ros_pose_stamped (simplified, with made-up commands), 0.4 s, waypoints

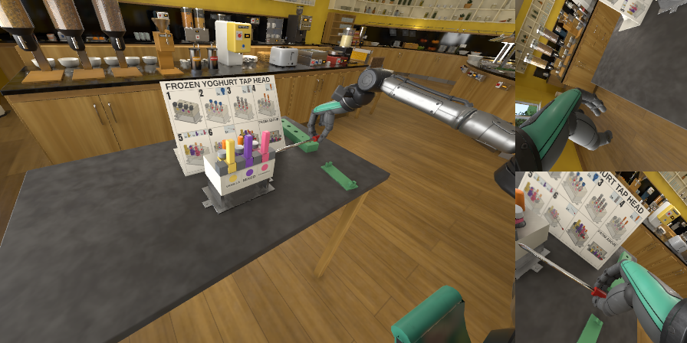R 585 -482 143, 0 2 -100, 99 15 0, 12, tips 15 32 124, 23 59 125, 6 59 125, -10 43 56, -22 42 50. L 394 366 217, 10 24 -96, -95 32 -2, 38, tips 15 -20 124, 24 -73 125, 6 -73 126, -10 -40 66, -21 -39 59. Base. Head -26 30. Camera 149 -39 434, 70 -37 -61, -43 -90 7
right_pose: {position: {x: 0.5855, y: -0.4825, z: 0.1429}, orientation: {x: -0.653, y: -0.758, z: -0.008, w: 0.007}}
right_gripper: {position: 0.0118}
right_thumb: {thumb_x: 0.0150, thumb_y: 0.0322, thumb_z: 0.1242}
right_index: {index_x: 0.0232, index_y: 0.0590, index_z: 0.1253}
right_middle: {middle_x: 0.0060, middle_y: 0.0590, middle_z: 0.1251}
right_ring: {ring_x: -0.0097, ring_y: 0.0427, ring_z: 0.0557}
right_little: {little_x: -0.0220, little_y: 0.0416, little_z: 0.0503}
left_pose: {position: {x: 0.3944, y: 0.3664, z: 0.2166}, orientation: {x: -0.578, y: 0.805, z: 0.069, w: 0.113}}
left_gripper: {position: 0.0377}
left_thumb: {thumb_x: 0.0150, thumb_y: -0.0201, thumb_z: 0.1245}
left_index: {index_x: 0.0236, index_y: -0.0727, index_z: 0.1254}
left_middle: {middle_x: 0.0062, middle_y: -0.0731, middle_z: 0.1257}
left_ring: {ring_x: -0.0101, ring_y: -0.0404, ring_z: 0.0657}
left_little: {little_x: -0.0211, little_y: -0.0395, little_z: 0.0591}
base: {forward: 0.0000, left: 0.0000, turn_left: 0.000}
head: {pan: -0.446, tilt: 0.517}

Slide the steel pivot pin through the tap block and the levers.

right_pose: {position: {x: 0.5841, y: -0.4670, z: 0.1417}, orientation: {x: -0.650, y: -0.760, z: -0.009, w: 0.012}}
right_gripper: {position: 0.0001}
right_thumb: {thumb_x: 0.0170, thumb_y: 0.0592, thumb_z: 0.1132}
right_index: {index_x: 0.0208, index_y: 0.0440, index_z: 0.1194}
right_middle: {middle_x: 0.0053, middle_y: 0.0454, middle_z: 0.1189}
right_ring: {ring_x: -0.0099, ring_y: 0.0421, ring_z: 0.0562}
right_little: {little_x: -0.0213, little_y: 0.0408, little_z: 0.0509}
left_pose: {position: {x: 0.3946, y: 0.3666, z: 0.2165}, orientation: {x: -0.579, y: 0.805, z: 0.069, w: 0.113}}
left_thumb: {thumb_x: 0.0152, thumb_y: -0.0195, thumb_z: 0.1245}
left_middle: {middle_x: 0.0061, middle_y: -0.0731, middle_z: 0.1257}
left_ring: {ring_x: -0.0102, ring_y: -0.0407, ring_z: 0.0655}
left_little: {little_x: -0.0215, little_y: -0.0395, little_z: 0.0585}
base: {forward: 0.0001, left: 0.0000, turn_left: 0.000}
